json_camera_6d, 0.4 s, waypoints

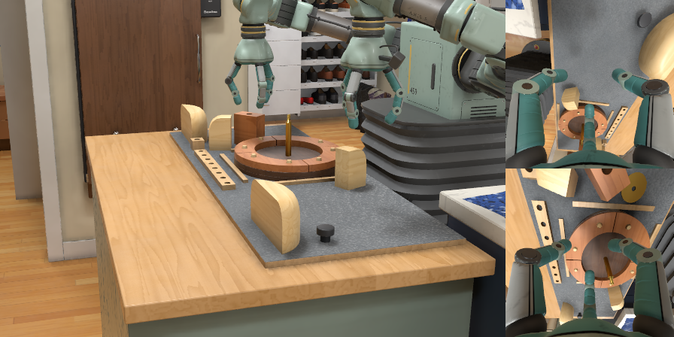R 4 -169 1738, 1 96 27, 98 4 -19, 63, tips 0 -40 147, 34 20 146, -34 20 147. L 210 -98 1332, 0 96 28, -56 23 -80, 75, tips 0 46 147, 39 -23 146, -39 -23 146. Base. Camera 479, 0 -96 -28
{"right": {"position": [0.004, -0.169, 1.738], "rotation": [0.195, -0.270, 0.943, 0.981, 0.040, -0.191], "gripper": 0.063, "thumb": [0.000, -0.040, 0.147], "index": [0.034, 0.020, 0.146], "middle": [-0.034, 0.020, 0.147]}, "left": {"position": [0.210, -0.098, 1.332], "rotation": [0.830, 0.151, -0.536, -0.557, 0.230, -0.798], "gripper": 0.075, "thumb": [0.000, 0.046, 0.147], "index": [0.039, -0.023, 0.146], "middle": [-0.039, -0.023, 0.146]}, "base": [0.000, 0.000, 0.000]}

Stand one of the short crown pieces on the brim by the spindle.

{"right": {"position": [-0.091, -0.157, 1.828], "rotation": [0.035, -0.276, 0.960, 0.999, 0.005, -0.035], "gripper": 0.064, "thumb": [0.000, -0.040, 0.147], "index": [0.035, 0.020, 0.146], "middle": [-0.035, 0.020, 0.147]}, "left": {"position": [0.210, -0.098, 1.332], "rotation": [0.830, 0.150, -0.537, -0.557, 0.230, -0.798], "gripper": 0.075, "thumb": [0.000, 0.046, 0.147], "index": [0.038, -0.023, 0.146], "middle": [-0.039, -0.023, 0.146]}, "base": [0.000, 0.000, 0.000]}
